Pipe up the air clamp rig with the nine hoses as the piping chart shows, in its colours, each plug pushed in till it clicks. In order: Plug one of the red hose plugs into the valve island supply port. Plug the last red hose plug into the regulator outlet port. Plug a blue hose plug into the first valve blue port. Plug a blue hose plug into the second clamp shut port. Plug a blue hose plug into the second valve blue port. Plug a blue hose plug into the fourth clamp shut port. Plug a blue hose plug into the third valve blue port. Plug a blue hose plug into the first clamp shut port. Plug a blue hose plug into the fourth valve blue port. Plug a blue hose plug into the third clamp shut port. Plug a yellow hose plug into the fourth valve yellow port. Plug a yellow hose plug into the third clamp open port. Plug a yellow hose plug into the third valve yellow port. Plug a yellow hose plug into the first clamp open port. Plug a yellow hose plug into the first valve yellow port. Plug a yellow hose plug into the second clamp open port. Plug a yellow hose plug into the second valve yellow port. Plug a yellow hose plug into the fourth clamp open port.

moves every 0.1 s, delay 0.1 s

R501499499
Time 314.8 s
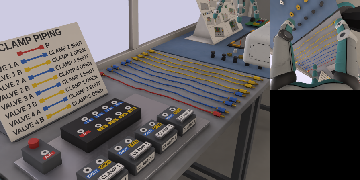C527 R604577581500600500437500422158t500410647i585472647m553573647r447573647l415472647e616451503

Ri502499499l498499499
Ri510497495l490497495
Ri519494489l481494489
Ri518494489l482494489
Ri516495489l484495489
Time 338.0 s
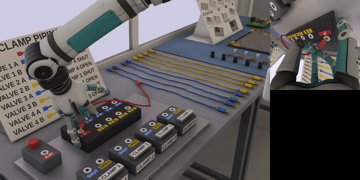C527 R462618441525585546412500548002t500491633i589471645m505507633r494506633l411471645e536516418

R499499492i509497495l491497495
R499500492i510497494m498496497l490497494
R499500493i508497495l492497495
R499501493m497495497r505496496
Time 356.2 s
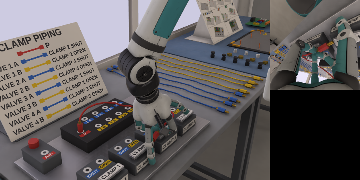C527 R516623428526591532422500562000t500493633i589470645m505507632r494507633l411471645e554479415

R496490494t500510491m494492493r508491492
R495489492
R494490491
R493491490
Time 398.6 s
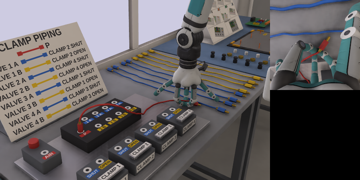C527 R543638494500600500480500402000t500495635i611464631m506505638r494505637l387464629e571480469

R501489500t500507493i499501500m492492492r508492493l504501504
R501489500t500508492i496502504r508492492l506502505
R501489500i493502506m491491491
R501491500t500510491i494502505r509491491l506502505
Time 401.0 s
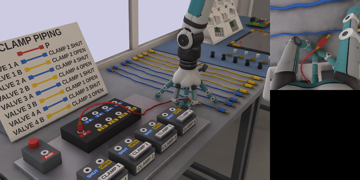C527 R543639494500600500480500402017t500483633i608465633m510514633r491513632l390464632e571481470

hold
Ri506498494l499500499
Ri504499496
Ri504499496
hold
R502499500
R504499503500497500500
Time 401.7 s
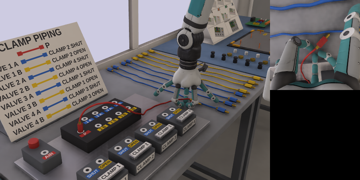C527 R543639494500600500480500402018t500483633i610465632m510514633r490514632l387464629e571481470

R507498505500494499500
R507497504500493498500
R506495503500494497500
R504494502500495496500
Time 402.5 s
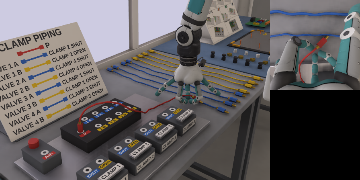C527 R546637496507600500492500400018t500483633i610465632m510514633r490514632l387464629e571480469

Rt500502500i502499498m499499500r501499500
Rt500505500m497496500r503496500
Rt500505500
Rt500506500i503499497m497496500r503496500
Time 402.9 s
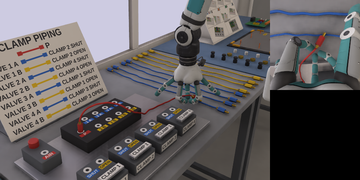C527 R546637496507600500492500400013t500486633i610464632m509512633r492512633l387464629e571480469

Rt500506500m497496500r503496500
Rt500506500m497496500r503496500
Rt500506500m496496500r503496500
Rt500506499m495495501r504495501
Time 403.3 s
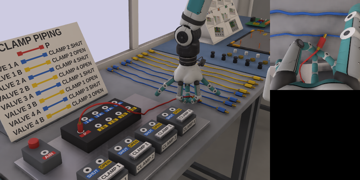C527 R546637496507600500491500400002t500493633i610464632m507508634r494507633l387464629e571480469

Rt500506499m495494500r505495501
R501496500500500501500t500506499m494494498r506494499
R501492500500500502500m494494496r506494497
R502490500500500503500t500506494i502499498r506495495l501500501
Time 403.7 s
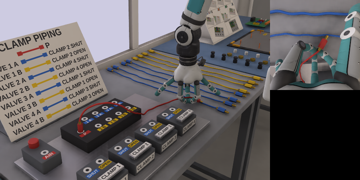C527 R546636496506600500491500400000t500495636i610464631m506506638r494505637l387464629e572479469

R502490500500500504500t500510490i499500501m491491491r509492491l503501503
R501490500500500504500t500513486i496501504m489488487r511488487l506502505
R501491500500500503500i493502506r511489488l506502505
R501494500i493502506m489488488l506502505
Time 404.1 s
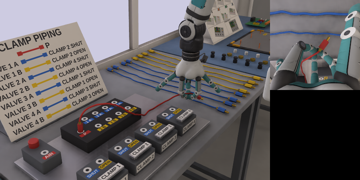C527 R546632496501600500492500400000t500496635i608465633m506505637r494504637l391465632e576475468

Ri494502505l506502505
Ri495502503l506502504
Rl506502504
Rl506502504
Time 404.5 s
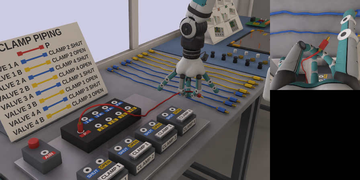C527 R546631496500600500491500400000t500495635i600467640m506505637r494504637l398467638e576475468

R501500500i501500499l507502504
R501506500l507502504
R501512500l507502504
R501514500l505502503
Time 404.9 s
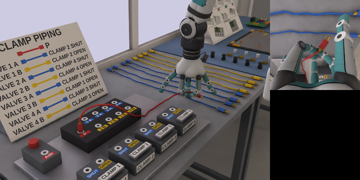C527 R546633496500600500491500400000t500495635i595469643m506505637r494504637l406469642e574477469

R501513500501500500500l505502502
R501510499
R501507499t500513488i504498497l501500501
Rt500505491i507497495m494495491r506496492l497499499
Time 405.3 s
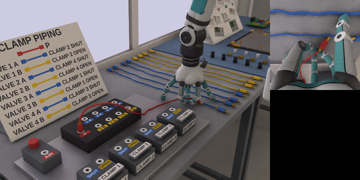C527 R546638496500600501491501400000t500495635i595469643m506505637r494504637l411471644e572481471

Rt500491497i513496491m504509499r498507496l490497495
R501501501t500482498i516495488m508514498r492515497l486495492
Rt500482500m508514500r491517501l479493486
Rt500487501m506510498r493511500
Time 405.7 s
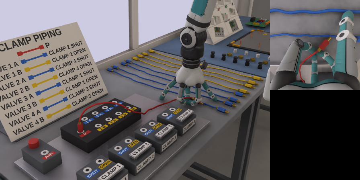C527 R546639497500600501491501400016t500484632i606466636m510513634r491512633l400467639e572481471

Rl490497492
Ri504499496
Ri503499497
hold
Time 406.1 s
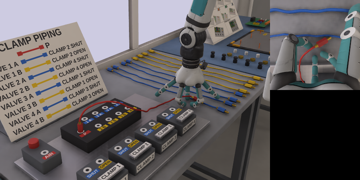C527 R546639496500600501491501400033t500475633i611464631m514520633r485520633l387463629e572481471

Ri503499497
R501499502
R502499504
hold
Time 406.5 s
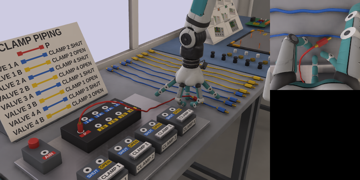C527 R546639497500600501492501400034t500475633i611464631m514520633r485520633l387463629e572481471

R501500501
hold
hold
hold
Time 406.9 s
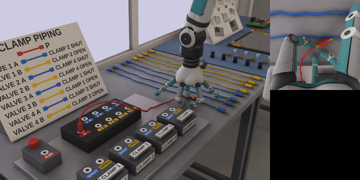C527 R546639498500600501491501400034t500475633i611464631m514520633r485520633l387463629e572481472

hold
R502499502
R503499504499500501500t500502500i501499498m499499500r501498500
R504498505t500502499m499499499r501499499
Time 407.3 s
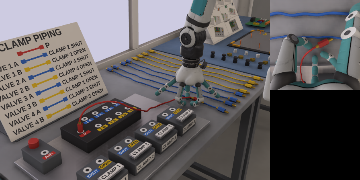C527 R546639499500600500492500400033t500475633i611464631m514520633r485520633l387463629e573481472

R504497505500502500500t500505498i499500501m497496498r503496498l503501503
R505497504500503500500t500502500i503499497m499498500r502498500l501500500
R505498503500504500500t500504501m498497501r503497501
R504498503500504500500t500503501m498497501r502497501
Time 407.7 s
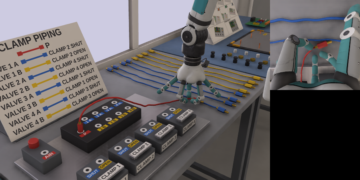C527 R548638500500600500487500401026t500479632i610464632m512517632r488517632l390464632e574481473

R503498503t500504500r502497500
R502499501500501500500t500502498i502500498m498498498r501498498
R501499500t500501500i503499497m499499500r501499500
R501499500t500502499i503499498m499498499r501498499
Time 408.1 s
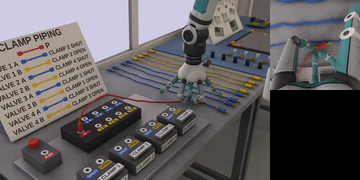C527 R548638501500600500485500401019t500482632i609464632m510514632r490514632l392465633e575481473

Rt500505497i500500499m497496497r503496497l498500499
Rt500500501i503499497m500500501r500500501l495499496
Rl496499496
Rl497499497
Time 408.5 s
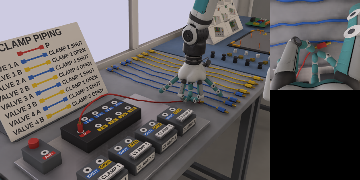C527 R548638501500600500485500401016t500484632i612463629m509513632r491513632l389464631e575481473

Rt500499501l498499498
Rl496499496
Rl497499497
hold
Rl498499498
R501500500500501500500
R501503502500504500500
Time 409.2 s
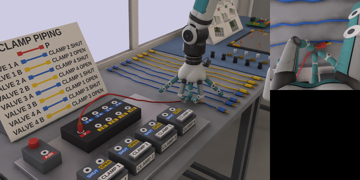C527 R548638501500600500484500401018t500483633i613463629m510514633r490514633l388464630e575481474

R500504502500506500500l499500499
R500503499500505500500
R500502496500504500500
R500502494500504500500
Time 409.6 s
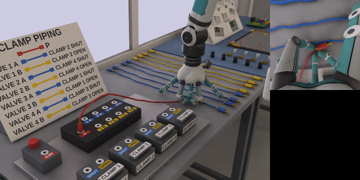C527 R548640501500600500477500403018t500483633i613463629m510514633r490514633l388464630e574482474

R499501494
R499501495l498499498
R500501496
R501502497
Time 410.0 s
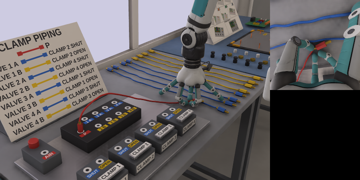C527 R547641499500600500475500403018t500483633i613463629m510514633r490514633l388464630e573482473

R501502499l500500499
Ri499501501
R501501500t500503500m498498500r502498500
Rt500505500m497496500r503496500
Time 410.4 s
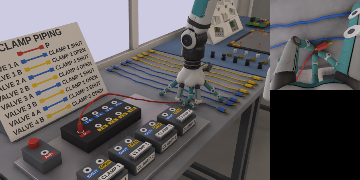C527 R547641499500600500475500403017t500483632i613463629m510514633r490513633l390465632e572483473

hold
Rt500505500m497496500r503496500
Rt500505500m497496500r503496500
Rt500505500m497496500r503496500
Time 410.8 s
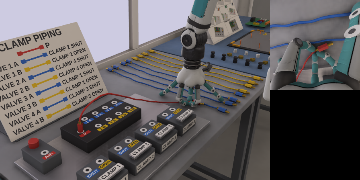C527 R547641499500600500475500403007t500489633i613463629m507509633r493510633l391465633e572483473

Rt500501500m497496500r503496500
R501502500m496495501r504495500
Rt500503498m498498498r502498498
Rt500508495i496501504m496496495r504495495l498499498
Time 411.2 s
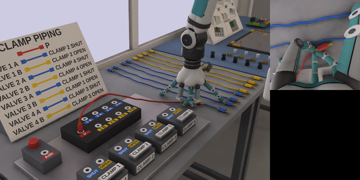C527 R547640498500600500475500403004t500488634i613463629m505506634r493508634l391465633e572483473

Rt500513491i494502505m494493492r507492492l501500501
Rt500513490m493491491r508491491l504501503
R501500500i494502505l506502505
R501497500i494502505l507502505
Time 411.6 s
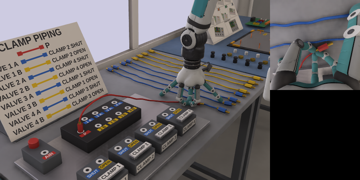C527 R547641499500600500475500403003t500491633i610465631m506507633r493508633l392465634e572483473

R502494500t500511491i494502505
R502491500i494502505l506502504
R501490500t500509493i494502505m494493493r506492493l506502504
R501489500t500506496i494502504m496496496r504495496l507502504
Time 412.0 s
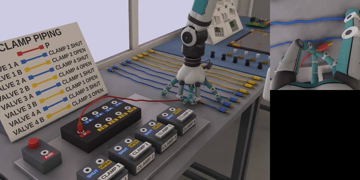C527 R547637499500600500475500403003t500491633i604467637m506507633r493508633l400467639e574480472

R501489500i493502504l507502504
R501491500i493502504l505502503
R501494500i493502504l505502503
Ri493502504
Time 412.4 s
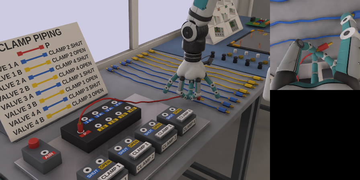C527 R547634499500600500475500403003t500491633i596469641m504508633r493508634l407470644e576477470

Ri493502504
hold
hold
Rt500505496
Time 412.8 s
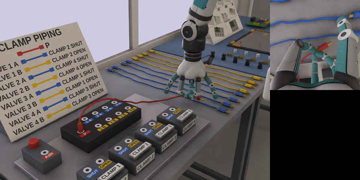C527 R547634499500600500475500403003t500491633i590471645m504508633r493508634l409471645e576477470

hold
hold
R499489496501507501500
R496478492501515502500
R493466487501522502500t500506496
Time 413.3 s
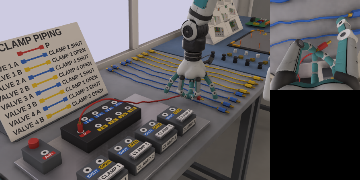C527 R547631498499600501468500405003t500491633i589471645m504508633r493508634l409471645e577474467

R490459483501528502500t500507495m497494495r505494495
R489459478502530503500t500508494m496493494r506493494
R489464474503530504500t500509493m495492493r506492493
R489471473503528504500t500510492m495491492r507492492
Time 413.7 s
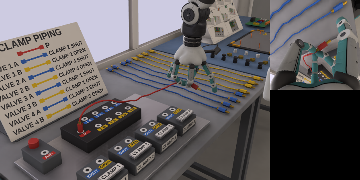C527 R542614489496600505432501427003t500492632i589471645m505508633r493508634l409471645e585461453

R489477472503525503500m494490491r507491491
R490482472504523503500
R490485471504522503500t500510492
R491486471504521502500
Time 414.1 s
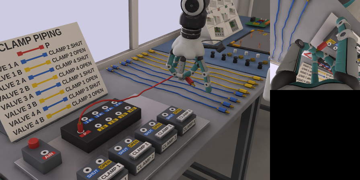C527 R537604477494599513410500457002t500492632i589471645m505508633r493508633l409471645e589456441

R491487471505521502500
R490489470505522502500
R489489469505523501500
R487491466505525500500
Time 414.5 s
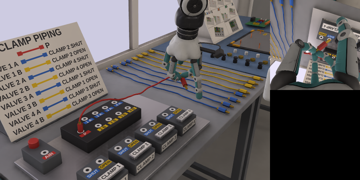C527 R532599464498597522401500489002t500492632i589471645m505508633r493508633l409471645e589454432

R485493462506528500500
R484498459507529499500
R482502458507530498500r507491491
R481511459506529498500
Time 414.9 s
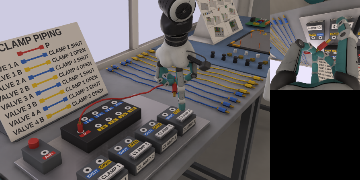C527 R525597446510594531405500531002t500492632i589471645m505508633r494508633l409471645e580458423

R482520461505527497500
R487530470503520498500
R492538483501510499500
R497536493500504500500
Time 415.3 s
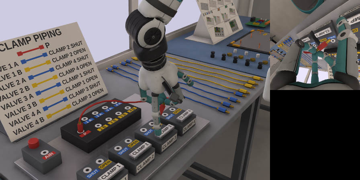C527 R518608431525591532421500562002t500492632i589471645m505508633r494508633l409471645e563471417

R500527498
R501517499
R501510499t500509493m495492493r506492493
R501505499t500506496i499500500m496494495r504495495l501500500
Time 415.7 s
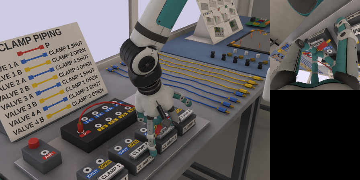C527 R518619430526591532422500563002t500492632i589471645m505508633r494508633l409471645e557477416

R501501500t500505497m497495496r504496496
hold
Rl501500500
hold
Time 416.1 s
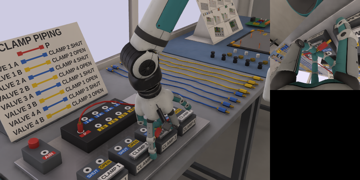C527 R518620430525591532422500563003t500492633i588471645m505508633r494508634l410471645e557477416

hold
R499500498i501500500
R495501494
R495502493
R497503496t500505496r504495495
